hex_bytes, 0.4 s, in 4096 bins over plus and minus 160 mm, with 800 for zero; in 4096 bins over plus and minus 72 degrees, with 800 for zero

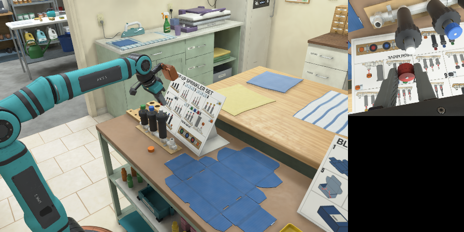R -81 557 1127, 35 90 26, -61 1 80, 26. Base. Camera 793, -2 49 87, 100 4 0

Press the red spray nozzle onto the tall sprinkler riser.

85B84D86F800800800E04800800800
